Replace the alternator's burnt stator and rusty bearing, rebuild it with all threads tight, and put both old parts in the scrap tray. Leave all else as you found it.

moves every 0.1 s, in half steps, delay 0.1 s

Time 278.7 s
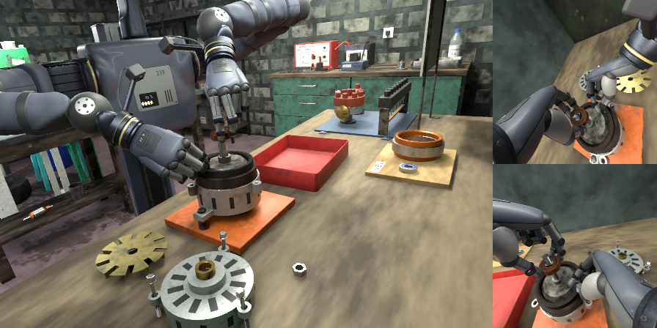C522 R476552388558567546562500422000t510551617i519541619m506544574r491540566l479539559e353512373 L485539394501600495485505599027t518477624i521431626m502440623r490457556l478458551e533482482

Rt506476508i498519507 L495494498500502500500t500448472
Rt508471508i498519507
R500500500500500500500t510468508i499519507 L502500499500500500500
Rt511466508i500519507
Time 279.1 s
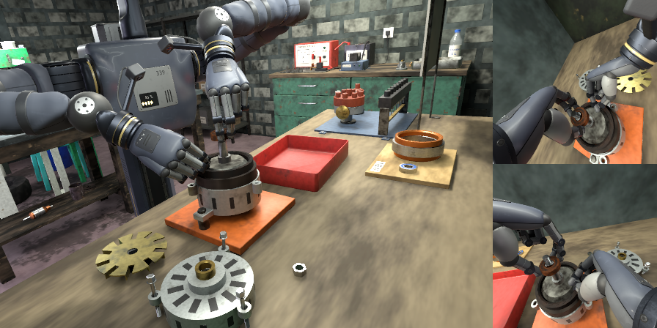C522 R476552387558567546562500422000t510548618i519543620m506544575r491540566l479539559e353512373 L485539394501600496484504599027t514477624i522431626m504438624r490457556l478458551e532482482

Rt505481506 L500500500t506449473m501520490
Rt498502500i500507502
Rt495510498i498504501
Rt498507499 Lt512451474
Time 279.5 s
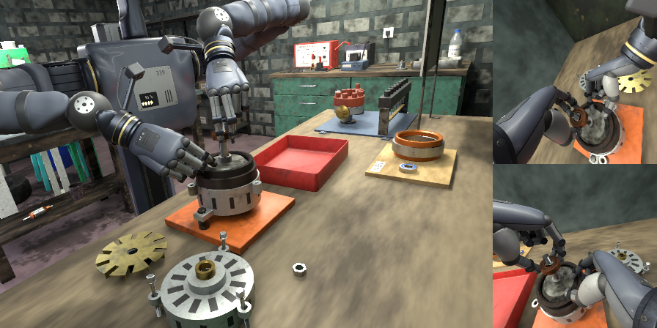C522 R476552388558567546562499422010t515527625i519559626m506544575r491540566l479539559e353512373 L485539394501600496484504599026t507475623i522431626m501437624r490457556l478458551e532482482

Rt500502499i497506500 L502500499t508463486i499523492m504516492
Rt501500500i497507500 Lt502488498i500507499m502504499
Ri496507500 Lt499501500i499499500m499499500
Ri496506500 Lt499501499i499497500m498498500
